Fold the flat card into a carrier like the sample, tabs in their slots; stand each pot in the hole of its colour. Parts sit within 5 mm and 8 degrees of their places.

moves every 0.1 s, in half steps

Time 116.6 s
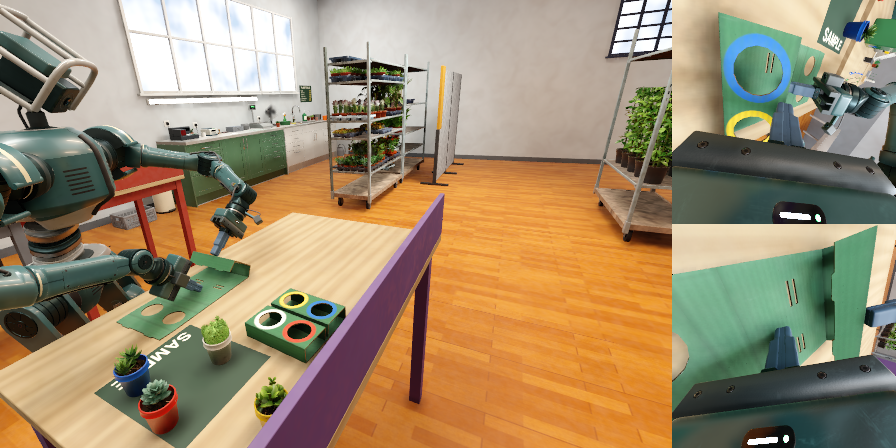C521 R397626448529574561532433567000e353562349 L406607465467565431472424442000e377555559

hold
hold
hold
L493516487
L487530473
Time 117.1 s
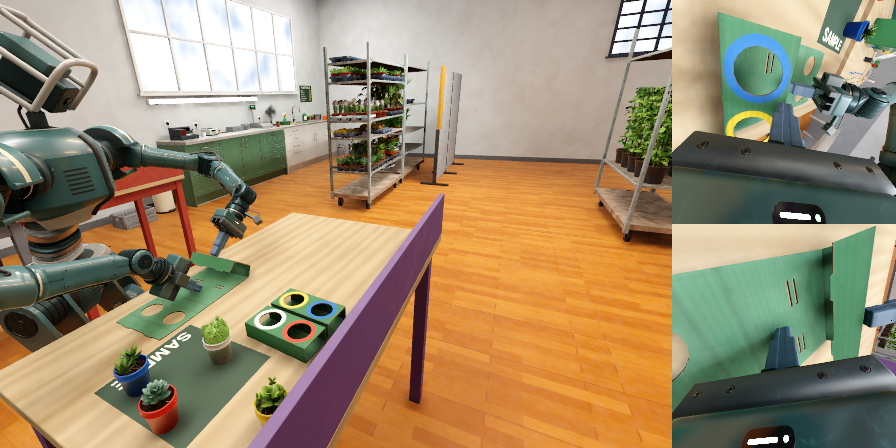C521 R397626448529574561532433567000e353562349 L406608464467564431472424442000e377556558

L487532473
L493526482
L497516492
hold
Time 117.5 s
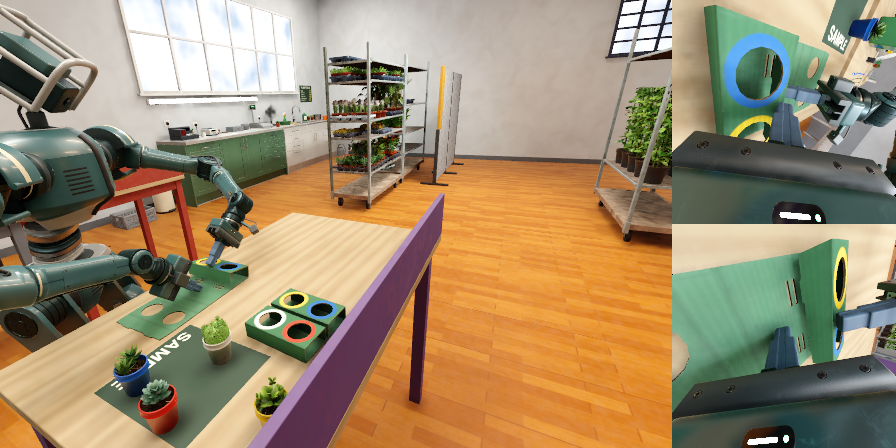C521 R397626448529574561532433567000e353562349 L403613460467564431472424442000e377559555

hold
hold
hold
L501508499
L500512497
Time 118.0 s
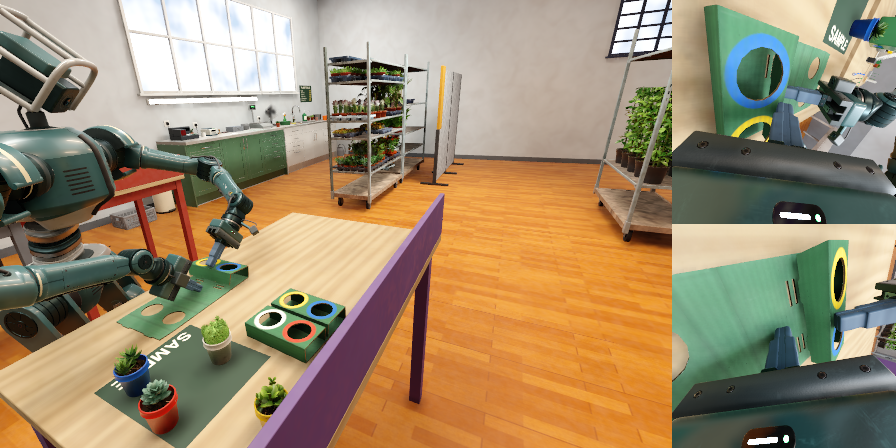C521 R397626448529574561532433567000e353562349 L403614460467564431472424442000e377559555

L500514494
L500514494
L500516494
L499518493
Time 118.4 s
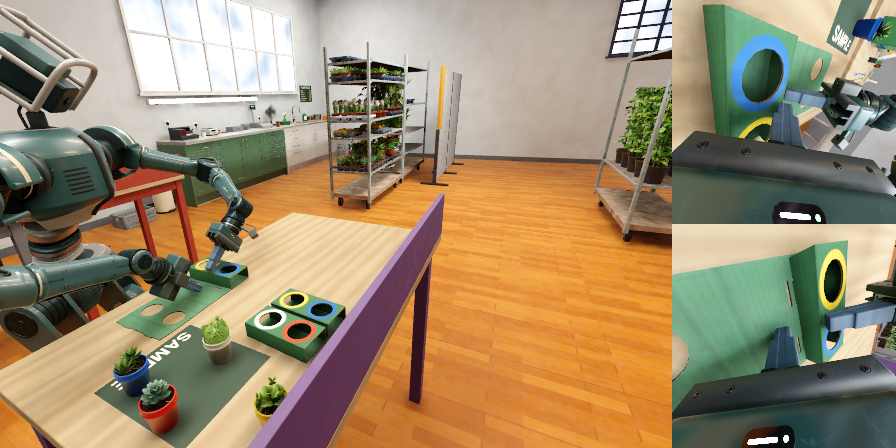C521 R397626448530574561532433567000e353562349 L403616459467564431472423442000e377560554

hold
hold
hold
R499498501 L500514494
R499484499 L499514493
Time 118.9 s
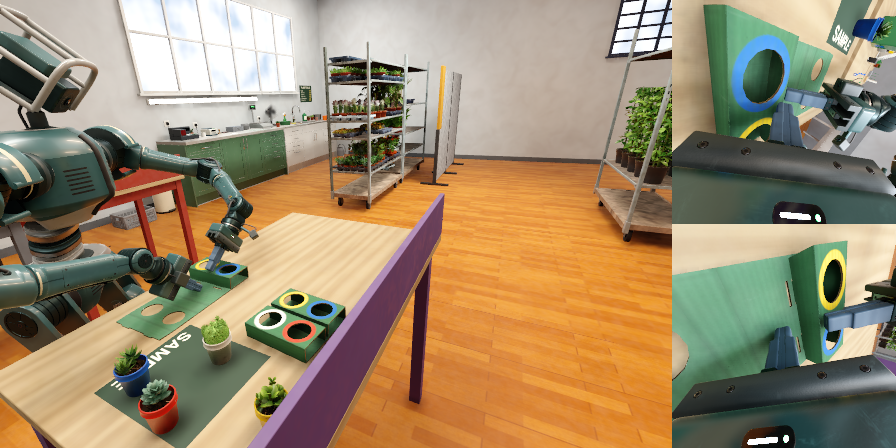C521 R397626448529574560532433567000e353561349 L403616459467564431472423443000e377561554

R492470483492500506500
R483462463482500510510 L497514497
R473466442473500513509
R465476428469500514522
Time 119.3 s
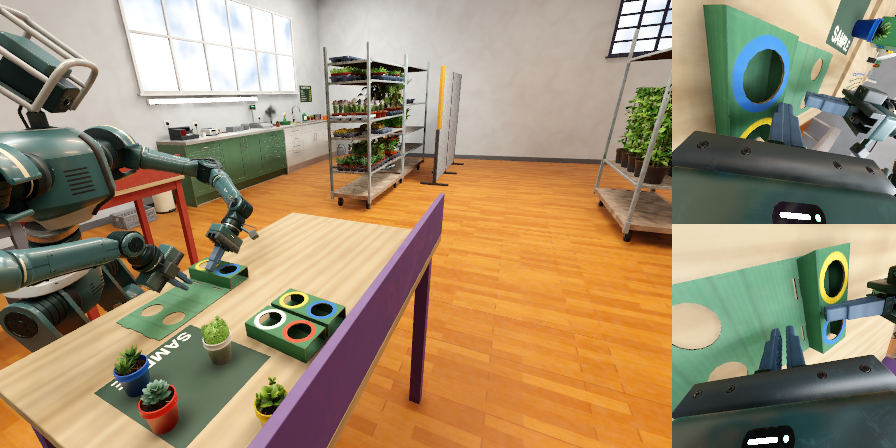C521 R393618439524584548537446576008e352555345 L403616458467564431472423443000e377561554

R461484421467500516500
R461492421469500517526
R462498419467500516500
R463504421467500516519
